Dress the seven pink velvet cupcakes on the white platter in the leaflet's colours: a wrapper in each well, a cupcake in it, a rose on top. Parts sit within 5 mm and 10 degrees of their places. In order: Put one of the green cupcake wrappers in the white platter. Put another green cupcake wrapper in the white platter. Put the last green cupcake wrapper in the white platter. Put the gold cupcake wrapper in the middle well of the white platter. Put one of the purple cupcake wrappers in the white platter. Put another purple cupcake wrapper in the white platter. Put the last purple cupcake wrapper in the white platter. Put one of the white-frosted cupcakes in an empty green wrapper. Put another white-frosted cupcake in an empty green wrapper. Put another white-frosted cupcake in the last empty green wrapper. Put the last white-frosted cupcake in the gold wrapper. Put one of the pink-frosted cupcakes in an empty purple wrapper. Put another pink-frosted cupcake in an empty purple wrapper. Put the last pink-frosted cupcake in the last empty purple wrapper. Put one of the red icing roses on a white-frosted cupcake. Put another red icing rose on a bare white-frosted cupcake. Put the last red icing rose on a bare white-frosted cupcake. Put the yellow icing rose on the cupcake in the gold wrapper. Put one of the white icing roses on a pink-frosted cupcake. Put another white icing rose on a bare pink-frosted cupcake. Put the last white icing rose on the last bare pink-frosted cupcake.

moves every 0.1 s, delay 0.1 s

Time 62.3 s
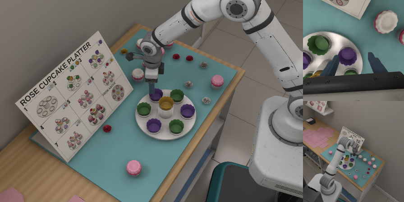C553 R501749464499600500506500600071e563627434

R474493541500491500500
R474505538500492500500
R476513533500493500500
R483516522
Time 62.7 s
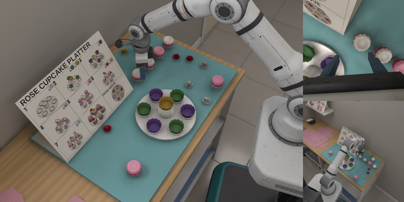C553 R490748480500600500493500600071e559636442

R490513512501498500500
R496506504
hold
R501500499500500501500
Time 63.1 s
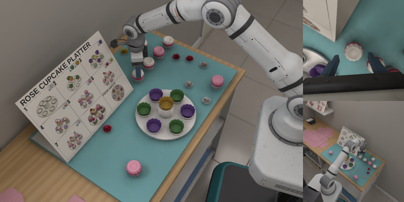C553 R486752485500600500490500599071e554644447

hold
R500500500
R500501500500500500497
R499505500
